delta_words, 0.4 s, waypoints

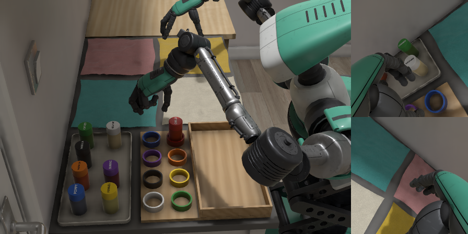R 33 701 1296, 0 100 0, -100 0 -7, 96, tips 15 -12 123, 21 106 124, 4 106 125, -13 107 122, -28 104 102. L -52 729 945, 1 100 0, 100 -1 7, 47, tips 15 -16 125, 24 -78 125, 6 -78 125, -10 -40 66, -21 -39 60. Base. Camera 863, 1 63 78, 100 -1 0

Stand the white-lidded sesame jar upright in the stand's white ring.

R right 0 L left 103 down 13 near 7 tipaway 0 close 1t500500500i500500500m500501500r500500500l501500499 B500500500
